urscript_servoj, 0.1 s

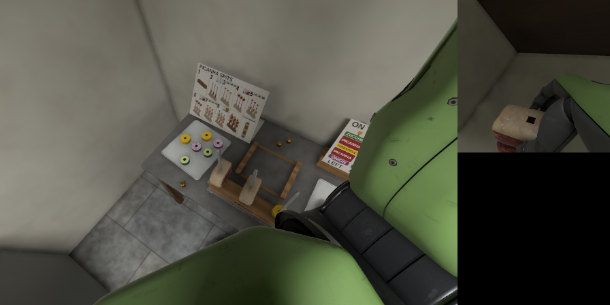R joints 158 7 50 -113 -5, 284 -232 1332, 85 -3 -52, 52 -5 85, 48, tips 16 12 125, 21 75 126, 4 74 125, -13 74 121. Torso joints 937. Base. Camera 111 -27 955, 46 -20 -87, -40 -92 0
servoj([2.7525, 0.1201, 0.8792, -1.9649, -0.0895])
rq_move(128)
set_thumb([0.016, 0.012, 0.125])
set_index([0.021, 0.075, 0.126])
set_middle([0.004, 0.074, 0.125])
set_ring([-0.013, 0.074, 0.121])
set_torso([0.937])
set_base([0.000, 0.000, 0.0000])

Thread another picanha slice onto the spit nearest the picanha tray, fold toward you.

servoj([2.7826, 0.1012, 0.9028, -1.9392, -0.1492])
rq_move(169)
set_thumb([0.016, 0.027, 0.123])
set_index([0.021, 0.068, 0.124])
set_middle([0.004, 0.071, 0.124])
set_ring([-0.013, 0.073, 0.121])
set_base([0.000, 0.000, 0.0002])
